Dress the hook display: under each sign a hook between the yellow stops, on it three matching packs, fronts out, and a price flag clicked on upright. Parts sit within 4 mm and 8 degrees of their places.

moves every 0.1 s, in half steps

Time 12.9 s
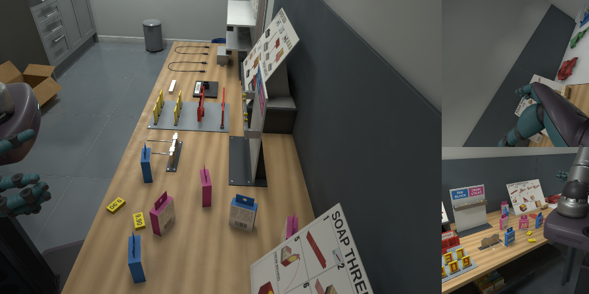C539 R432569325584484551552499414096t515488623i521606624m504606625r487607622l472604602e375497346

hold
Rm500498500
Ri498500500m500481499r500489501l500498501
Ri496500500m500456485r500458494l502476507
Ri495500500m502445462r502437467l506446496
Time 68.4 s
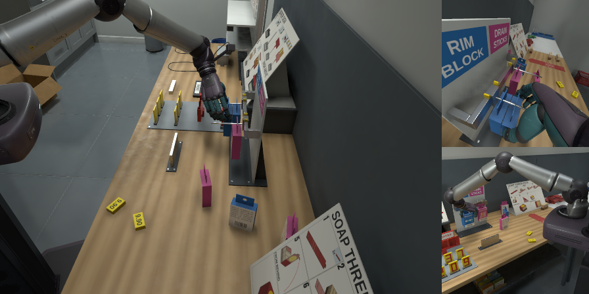C539 R508633462545589499498500400067t515506624i521587625m504588626r488581621l472582609e427543439

Rt500492500i500509500m500510500r500515500l500514497
Rt500492500i500507500m500507500
Rt500495500r500509500
R493500497t500499500
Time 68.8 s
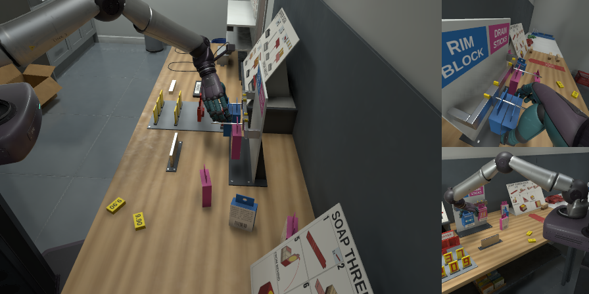C539 R508632462546589499498500400084t514497624i521596625m503596626r488595622l472596606e427542439

R468498498m500499500
R440494495t501498500i500503500m501503500r500504500l500503499e475458509
R415478480498492504500
R404462458494482509500
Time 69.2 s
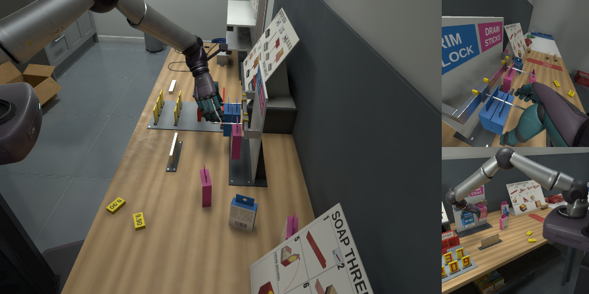C539 R500632462545589499499499400088t515495624i521599625m504598626r488599622l472598606e423536440

R412444437489472516500t500499500m500501500
R427434423487466520500
R450436416483462522500
R467448412483460522500
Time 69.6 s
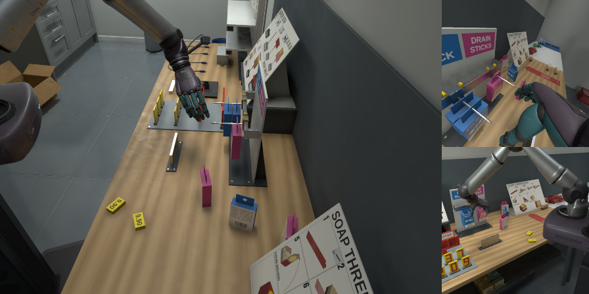C539 R486622450536593500518493402090t515494624i521599625m504599626r488600622l472598606e415516430

R488466409483460522500
R508482406484460524500
R527498403484460524500
R540508402485460521500
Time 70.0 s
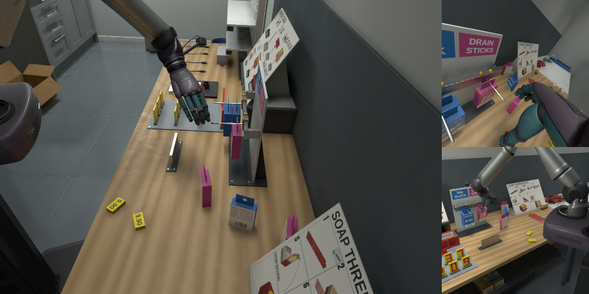C539 R486618435523597498543488410090t515494624i521599625m504599626r488600622l472598606e413508419

R551518400485460521500e520500457
R557526399485460521500
R564530399485460521500
R568534397485460521500
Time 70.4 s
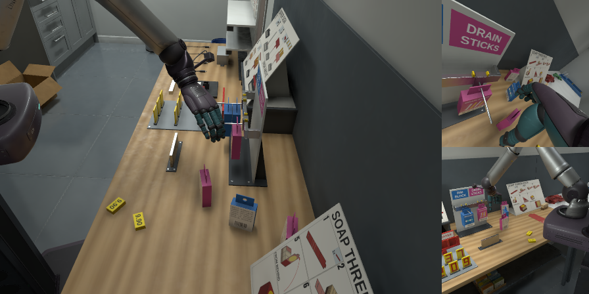C539 R495622418511599493565488425090t515494624i521599625m504599626r488600622l472598606e418509411

R569536399485460521500
R569536399485460521500
R569536399484460519500
R569536399484460519500
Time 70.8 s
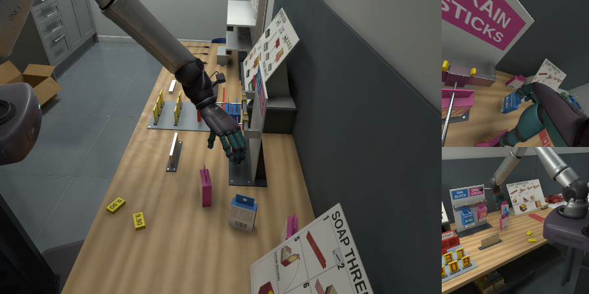C539 R507629400500599485582491443090t515494624i521599625m504599626r488600622l472598606e426514401

R568536401486460518500
R564534406486462518500
R551526423489470516500
R538518444493478511500
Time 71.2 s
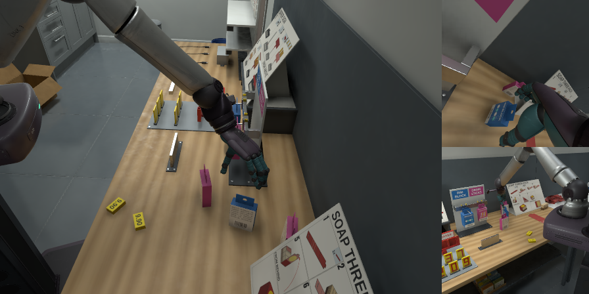C539 R517634385494597477592497462090t515494624i521599625m504599626r488600622l472598606e433522390

R520510468496486505500
R510504482
hold
R501498497500500500500
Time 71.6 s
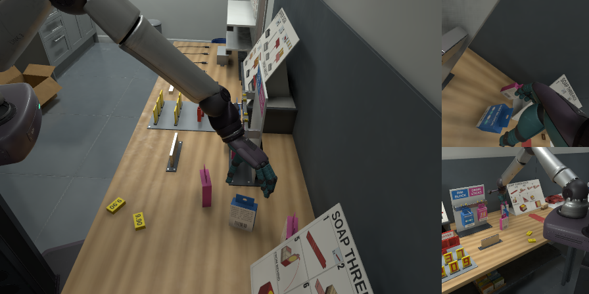C539 R521636379492596474595500469090t515494624i521599625m504599626r488600622l472598606e434525386

hold
hold
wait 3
R497500502
hold
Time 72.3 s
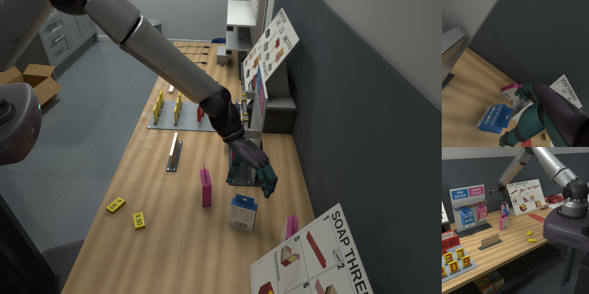C539 R521636379492596474595500469090t515494624i521599625m504599626r488600622l472598606e435525386

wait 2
R497498499
Rt500499500i500501500r500498500
Rt500497500i501503500m500502500r500481499l501494502
Rt500495499i502505499m501505500r501452483l503468502
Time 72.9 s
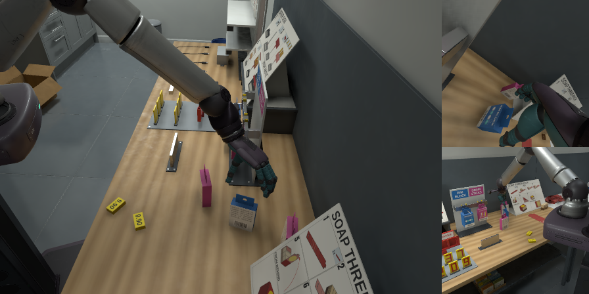C539 R521636379492596474595500469092t515493624i521601625m504600626r488594622l473596607e435525386

Rt500495499i502505499m502506500r502445458l507444481
Rm502505500r502465451l505452458
Rr502488466l504477456
Rr501499488
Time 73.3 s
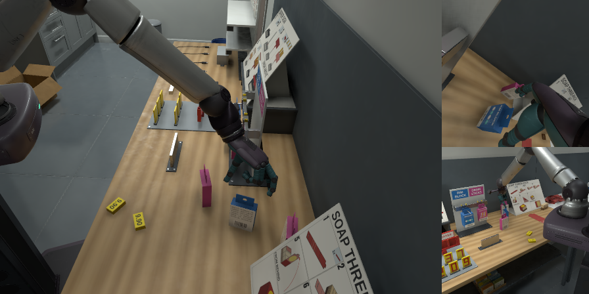C539 R521636379492596474595500469096t515488623i523606624m506606626r490540572l479538571e434525386

Rr500500498l500501489
R497502499t500509501i500495501m500494499r500500496
R496524493i500489501m500489499e509514511
R492548486t500508501i500494501m500490500l500500499
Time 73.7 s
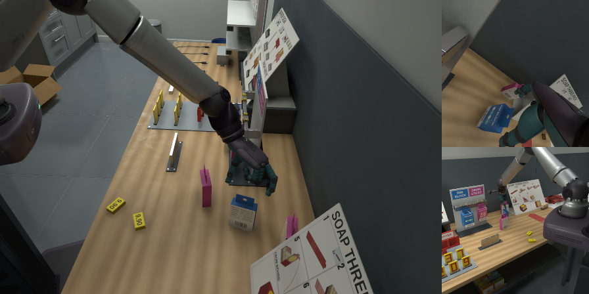C539 R521637379492596474595500469090t515495624i523600626m506600625r490540567l479539560e435525387

R492564484i501496500
R491564482t500505500i500499500r500500499
R492558484t500512501i500495501m500496500r500500498l500500498
R493550485t500504500i500496500r500500499l501500500
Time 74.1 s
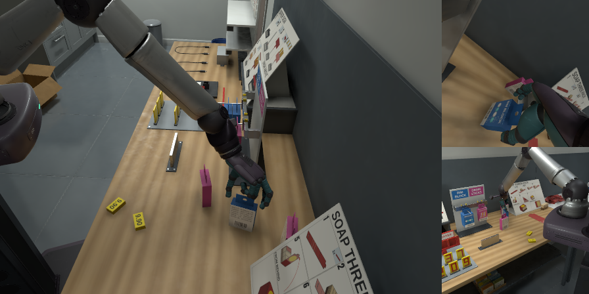C539 R520647377491596474595500469080t515500624i524596626m506595625r490540566l479539560e438531388

R496532490
R497516495r500500501l500500501
Rt500504500i500501500m500497500
R497498499500498500500t500504500i500496500m500495500
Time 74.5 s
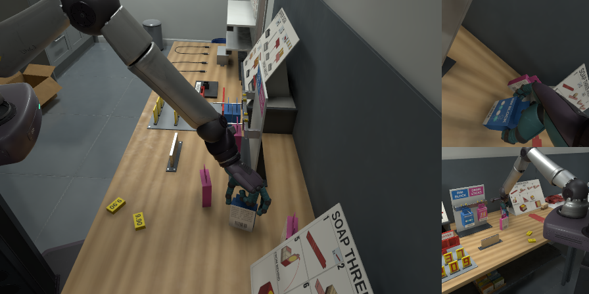C539 R519653375492596474595500469073t515504625i524592626m506591625r490540566l479539560e440534389

Rt500504500i500490500m500495500
Rt500499500i500496500m500499500
Rt500508500i500502500m500497500r500500499l500500499
Rt501518499i499499500m500494499r500500497l501500497
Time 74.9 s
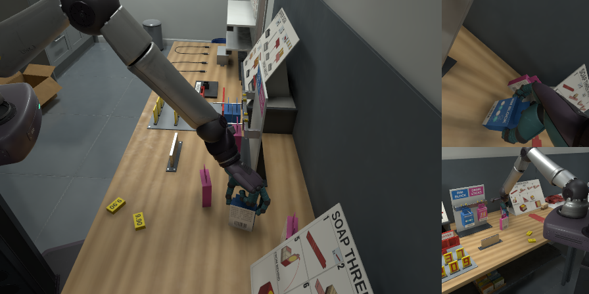C539 R519653375492596474595500470068t515505625i524588626m506588625r490540566l479539560e440534388

Rt501524498i499494500m500490498
Rt500520498i499492500m500489498r500500497l501501497
Rt500521498i500489500m500485498r500500497l501500497
Rr500500497l500500498
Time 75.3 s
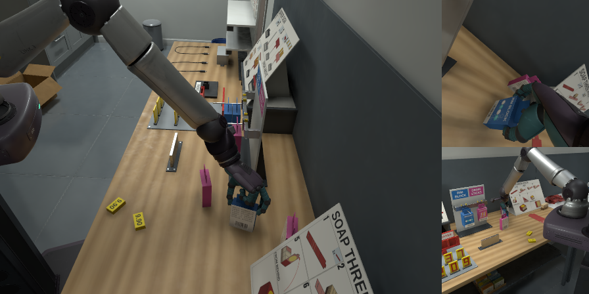C539 R519653375492596474595500470065t515509624i523589626m506588625r491540562l479539556e440534388

Rr500500497l500500498
Rt500522497r500500497l500500498
hold
R497494499r499501498l500501498
R496470500
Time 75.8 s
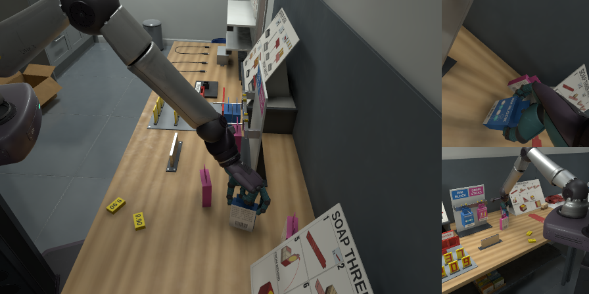C539 R519652375492596474595500470065t515508624i524588626m507588625r490540558l479540552e440534388

R491440501500498500500
R468412501500486500500t501522498r500501499l500501499
R442398501500474500500
R416396501500462500500e416384498
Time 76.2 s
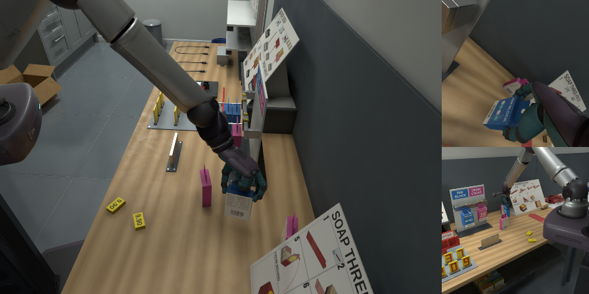C539 R514638375494596473598500479065t515508624i524588626m507588625r490541557l478541551e433522387

R401398500500456500500r500502499l500501499e404386501
R395408506500452500500e400396498
R397416512500452500500e399408485
R405428526501452502500e404424470
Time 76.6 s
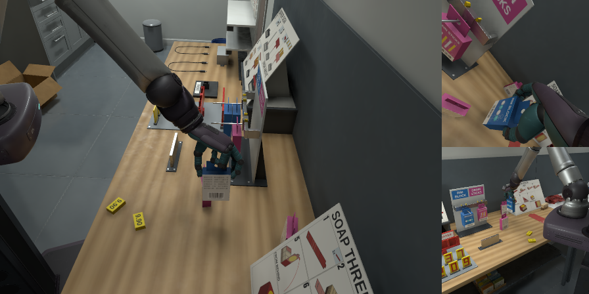C539 R497622377503596472600499507065t515508624i524588626m507588625r490543556l478542551e416504386

R414440539499452503500e413440462
R425456558499452503500e426458461
R435468573501450502500e440470464
R444480589501450502500
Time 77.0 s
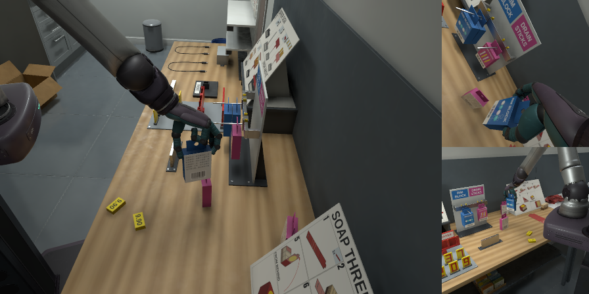C539 R485614387510596474594500535065t515508624i524588626m507588625r490543556l478542551e402495379

R452488601500450500500
R460498614500452500500
R467508622500452500500
R471514628503452501500
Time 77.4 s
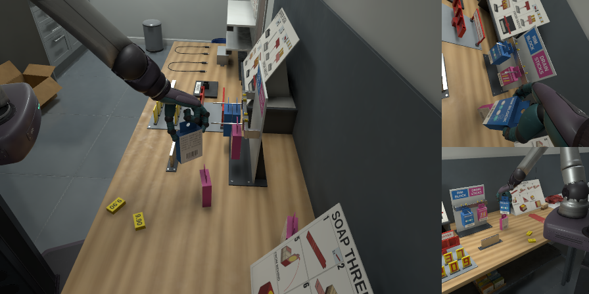C539 R479614404516596476582500558065t515508624i524588626m507588625r490543556l478542551e400494376

R473514635503452501500
R473514635503452501500
R473514635500450500500
R475516631500450500500
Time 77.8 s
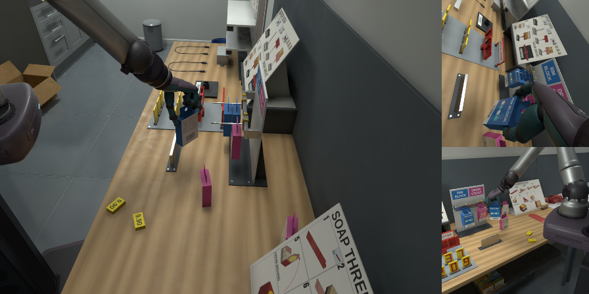C539 R475617430522596483558501581065t515508624i524588626m507588625r490543556l478542551e406497379

R477516630500450500500
R484520625502452499500
R491522618502452499500
R503528604502452499500t502523498m499487498
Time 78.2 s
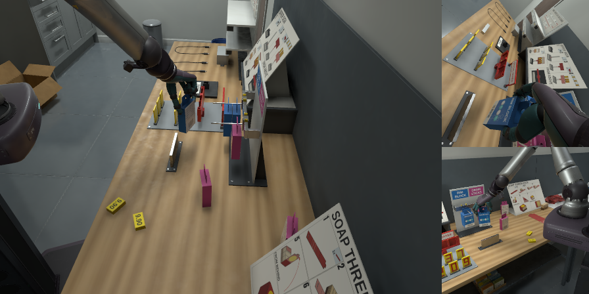C539 R473621452526596490532501595065t515508624i524588626m507588625r490543556l478542551e414502386

R519534587501452502500e560552540
R549544557501454502500e568566531
R575550529500458500500e571576520
R580542507502470499500e560570510
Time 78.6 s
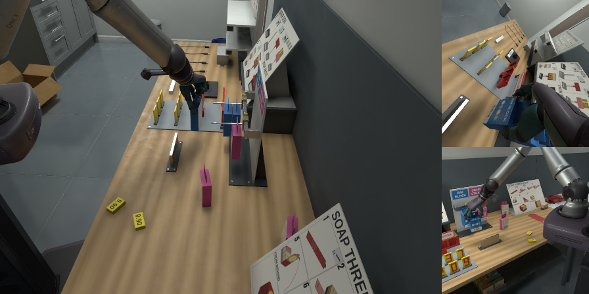C539 R482629463527596497506501600065t516508625i524588626m506588625r490543556l478542551e425512392

R567526498502482499500e542552507
R543510497502492499500
R521502499
R508500497
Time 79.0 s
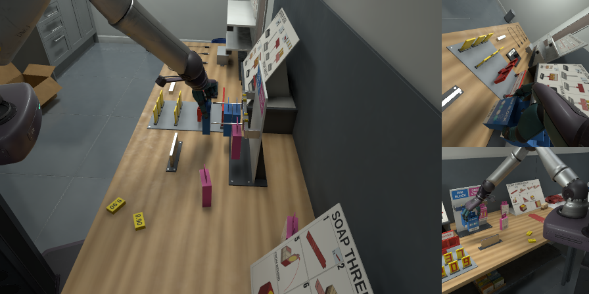C539 R489631462528596499501500600065t516508625i524588626m506587625r490543556l478542551e431519393

hold
hold
hold
hold
R512496497500498500500t500523497m500487498
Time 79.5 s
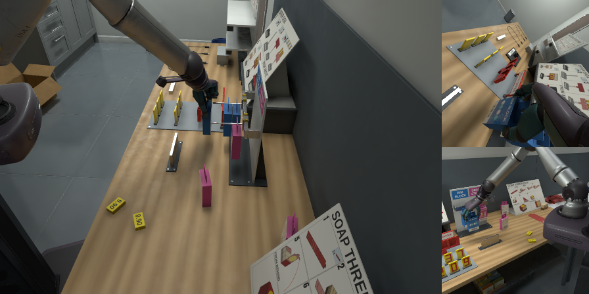C539 R489631462528596499501500600065t516508625i524588626m506588625r490543556l478542551e431519393

R526498493
R541498494502498499500
R542500495
R538500497
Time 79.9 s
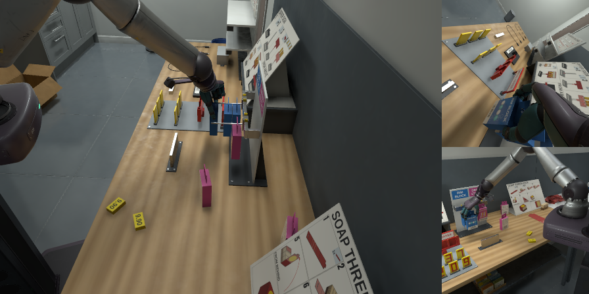C539 R496631462528596500499500600065t516508624i524588626m506588625r490543556l478542551e433522393

R531500497
R520500497500500500500
hold
hold
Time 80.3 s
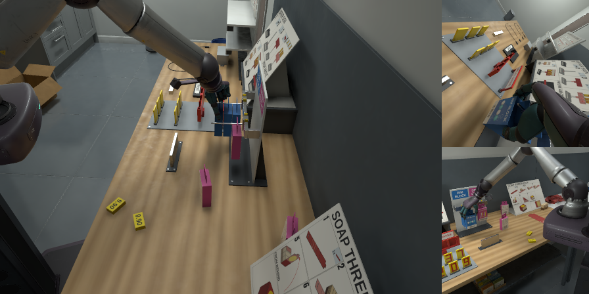C539 R500632461528596500499500600065t516508624i524588626m506588625r490543556l478542551e434524394

hold
R499500498t500517499i500493500m500490499
Rt500506500i500498500m500497500
Rt500499500i500501500m500501500
Rt500497500i500503500m500503500
R497498499t500495500i500505500m500505500
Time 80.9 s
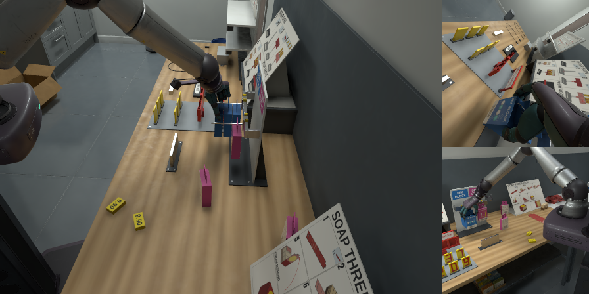C539 R500632461528596500499500600068t516506624i524589626m506589625r490543556l478542551e434524394

Rt500490500i500509500m500509500r500500503l500498504
Rt500492500i500505500m500505500r500499504l500499503
Rt499496500i500501500r500498507l501498506
Rr500499504l501500503
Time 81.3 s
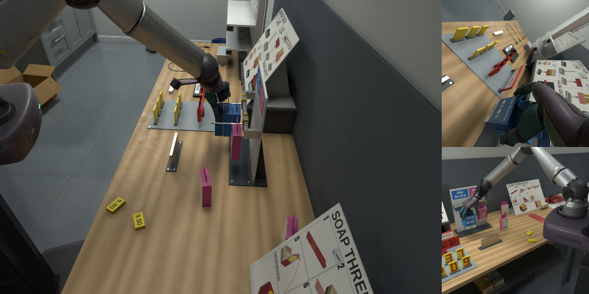C539 R500632462528596500499500600084t515497624i524596626m506596625r490541560l478540554e434524394

Rr500501503l500500503
Rr500500502l500500502
hold
R490488499
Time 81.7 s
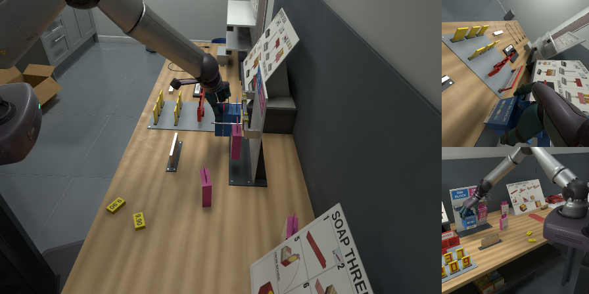C539 R500632462528596500499500600084t515497625i524596626m506596625r490541564l478540558e434524394

R478468502r500499502l500500501
R458448493499500503500t500497500i500504500m500503500
R441436478500498507500
R429442450498496513500l501499501
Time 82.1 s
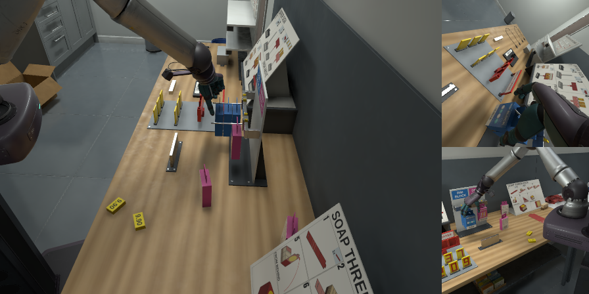C539 R493624460526597500499500600090t515495625i524599626m506599625r490540566l478540559e429517393

R428460422498494520500
R433482403497492525500
R441494390497492530500e478478457
R456506384496490531500e492494460
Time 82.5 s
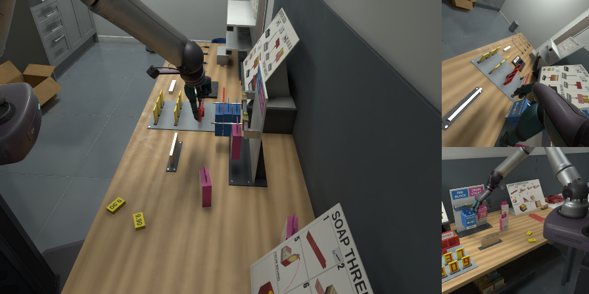C539 R481620444512599500495501600090t515494625i524600626m506599625r490540566l479539560e423510385

R476516378497490533500e508514464
R501528377497490533500
R524536379498490534500
R543542387497492533500
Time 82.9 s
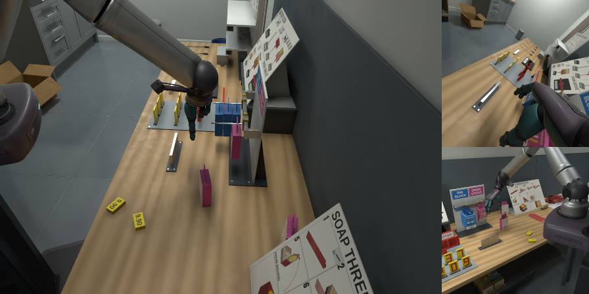C539 R481625423493600499488501599090t515494625i524600626m506599625r490540566l479539560e426514378

R554548394496492531500
R561550401496492528500
R562550407495492526500
R556544420498494523500
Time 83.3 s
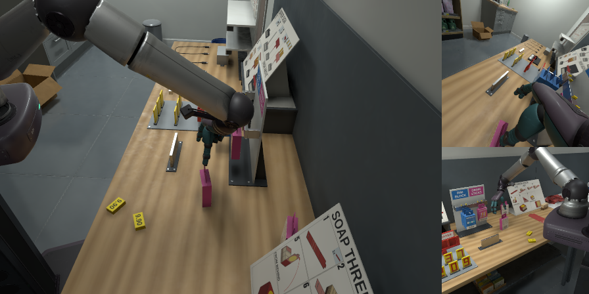C539 R491633406476597496484500599090t515494625i524600626m506599625r490540566l479539560e437532375

R543534440496494517500
R527522464497496511500
R513510480
R506504491
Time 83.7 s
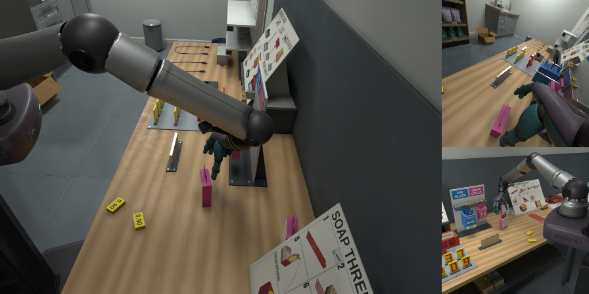C539 R496637400470595494481500598090t515494625i524600626m506599625r490540566l479539560e443546374

hold
R499500498500500500500
hold
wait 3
Rt500499500i499502500m500501500r500499505l500500501
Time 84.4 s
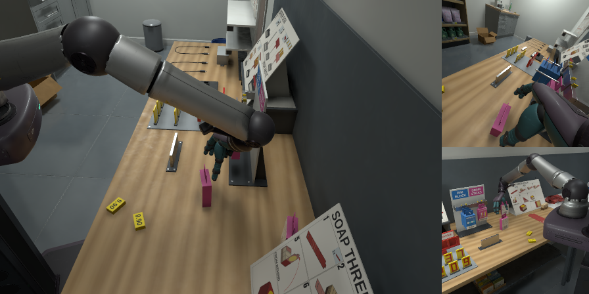C539 R496637399470595494481500598090t515494625i524600626m506599625r490540566l479539560e443547374

Rt500496499i498504499m499504500r499501524l501498514
Rt500494499i498505499m498506500r496527550l499510538
Ri498503499m498506500r496561548l494542546
Rr498560528l491562528
